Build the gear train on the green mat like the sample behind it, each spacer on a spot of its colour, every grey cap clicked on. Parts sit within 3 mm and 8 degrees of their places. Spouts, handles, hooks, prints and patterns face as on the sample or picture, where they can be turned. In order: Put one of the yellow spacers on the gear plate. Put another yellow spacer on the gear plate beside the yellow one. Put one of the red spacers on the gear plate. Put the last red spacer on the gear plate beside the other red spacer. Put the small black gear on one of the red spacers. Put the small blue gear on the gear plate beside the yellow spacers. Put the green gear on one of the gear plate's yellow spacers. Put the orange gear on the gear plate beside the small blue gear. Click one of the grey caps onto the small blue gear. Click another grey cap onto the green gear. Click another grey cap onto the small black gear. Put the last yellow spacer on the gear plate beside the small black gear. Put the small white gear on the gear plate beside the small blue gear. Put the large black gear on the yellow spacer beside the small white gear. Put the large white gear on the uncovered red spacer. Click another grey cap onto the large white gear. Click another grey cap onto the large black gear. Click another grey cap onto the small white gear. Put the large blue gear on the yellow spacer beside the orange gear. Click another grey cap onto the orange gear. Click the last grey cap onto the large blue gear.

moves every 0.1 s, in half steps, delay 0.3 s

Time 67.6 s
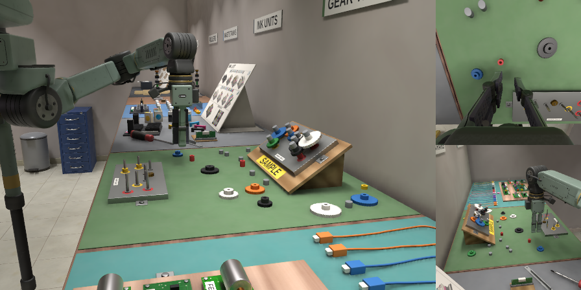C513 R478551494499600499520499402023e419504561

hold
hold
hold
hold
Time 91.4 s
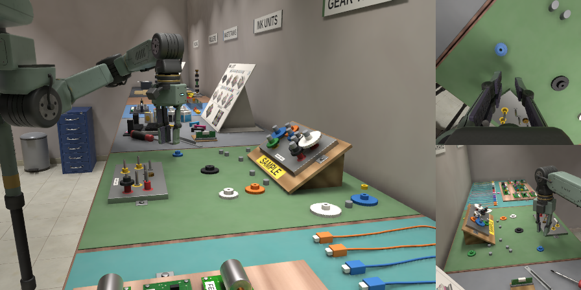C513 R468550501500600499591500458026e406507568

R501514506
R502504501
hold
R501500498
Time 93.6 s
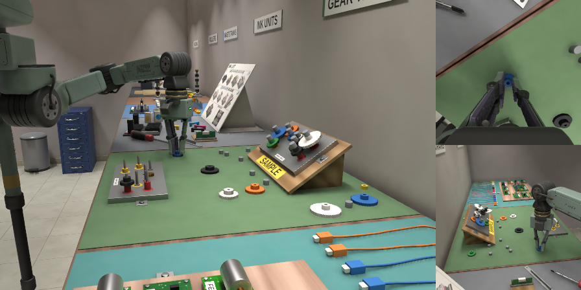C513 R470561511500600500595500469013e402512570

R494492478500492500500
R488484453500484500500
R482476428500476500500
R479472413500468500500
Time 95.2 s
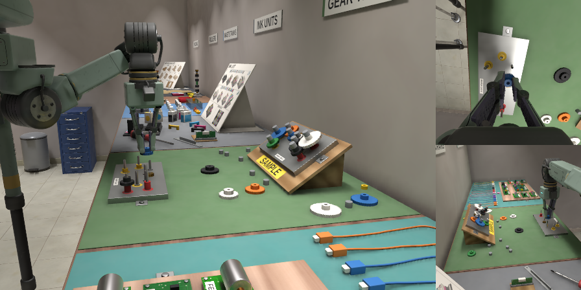C513 R456547459500600500593500537013e434492546

hold
hold
hold
hold
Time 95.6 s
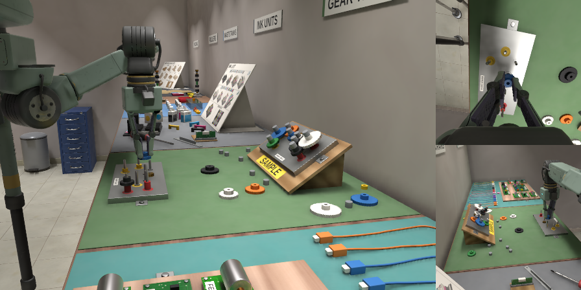C513 R456549458500600500593501537012e435493546

hold
R501512498
R501526498
R501534498
R500532500
R500530500
R500524500
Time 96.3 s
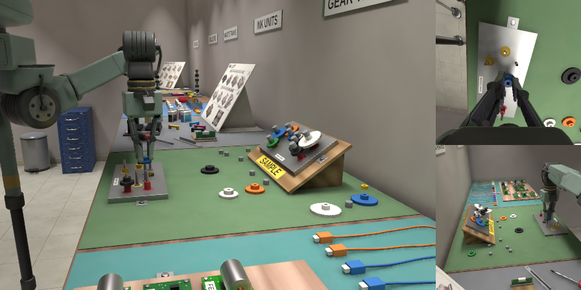C513 R456553458499600500593501537012e435494546

R500514500
hold
hold
R500500500500498500510
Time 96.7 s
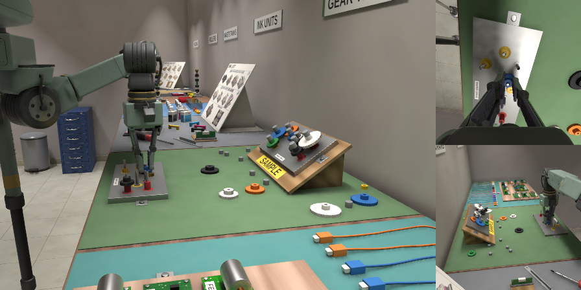C513 R456558458499600500593501537012e436496547

R500500500500498500508
hold
hold
hold
hold
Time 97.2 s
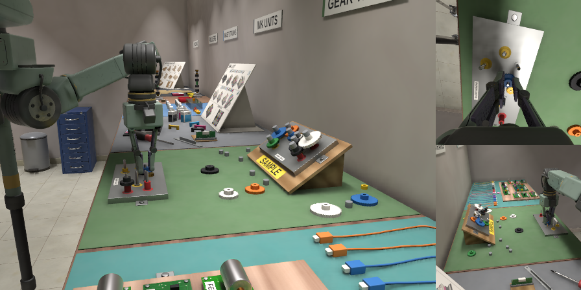C513 R456558458500600500593501538020e436496547

R500478500
R506458505500502500505
R529454528501510498500
R556464551500516500500
R574480567500520500500
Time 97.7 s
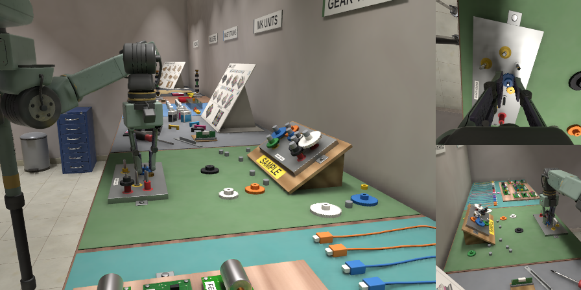C513 R456554458500600500593501537021e435495547

R581494572500522500500
R583500576501524498500
R581502575501522498500
R581500572501522498500
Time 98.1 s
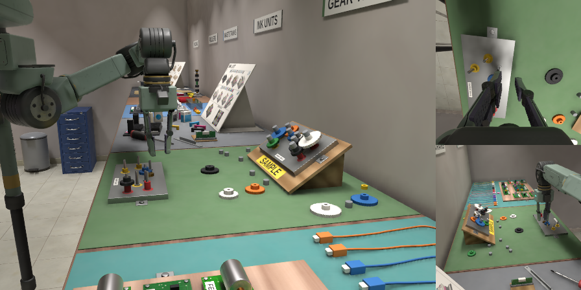C513 R470549471500600499597501524026e431499552

R582500574501522498500
R581500572501522498500
R582502571503522500500e505492494
R583500569501524498500e510482487
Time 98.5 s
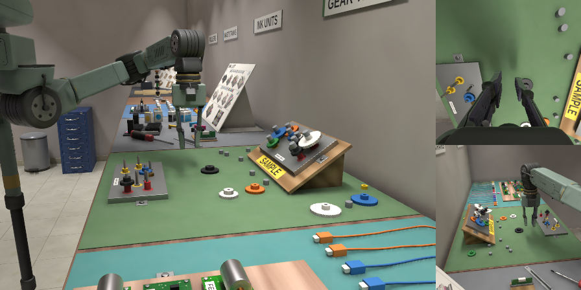C513 R486549484500600499599500510026e430504555

R584500568501522498500
R589500568501522498500
R589500564501524498500
R592500561502524497500
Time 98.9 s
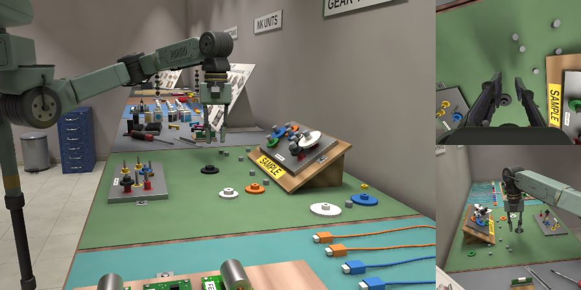C513 R503549499499600499600501494026e433504553

R594500555502522497500
R598500550501522498500
R598502543501522498500
R592512538501520496500
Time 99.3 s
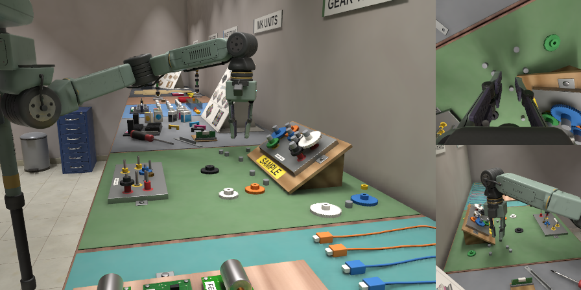C513 R521549512499600499597501478026e442505545

R581522532502516497500
R547530518
R518526503502504497500
R504516501
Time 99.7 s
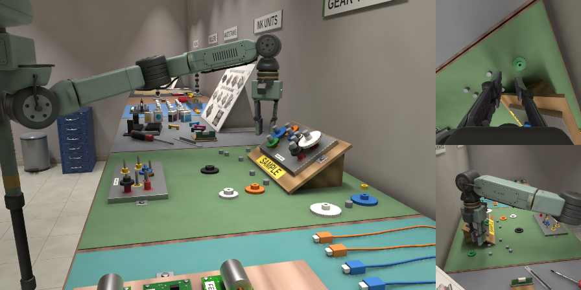C513 R541550522499600499593501463026e455508529

hold
hold
hold
hold
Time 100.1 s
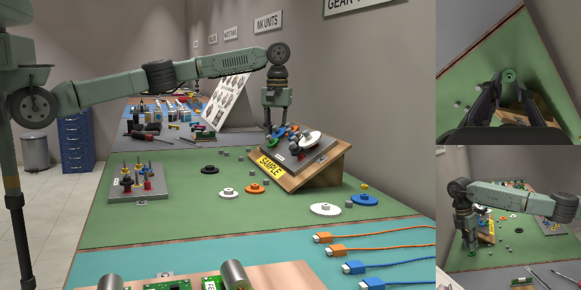C513 R545555523500600500592500461026e456509528

R502516497
R505532494500500500495
R504536495
R501524498
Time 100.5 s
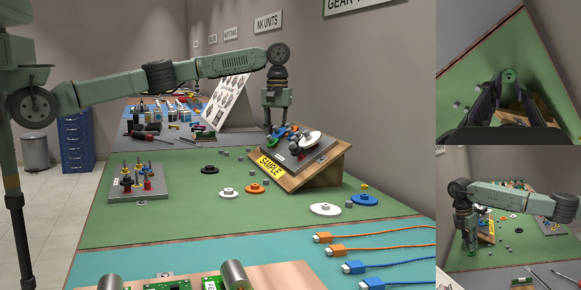C513 R545556523500600500592500461026e456510528

R500512500
hold
hold
R498500499500500500479
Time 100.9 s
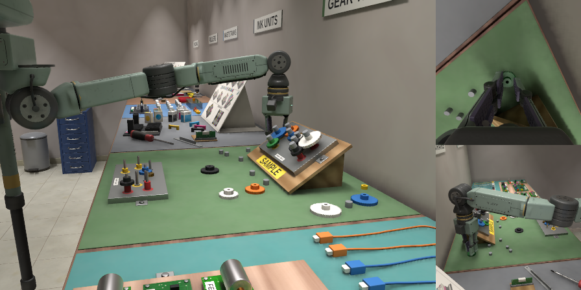C513 R545561522500600500592500461021e456512529

hold
hold
hold
hold
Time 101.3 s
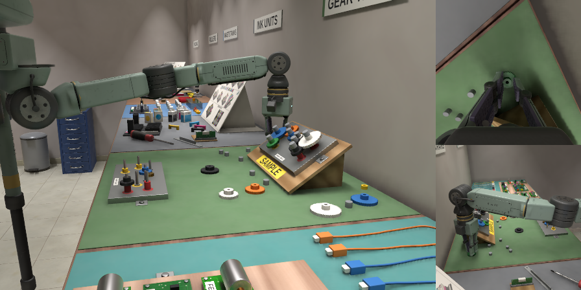C513 R545561522500600500592500461014e456512529

hold
hold
hold
R500476500
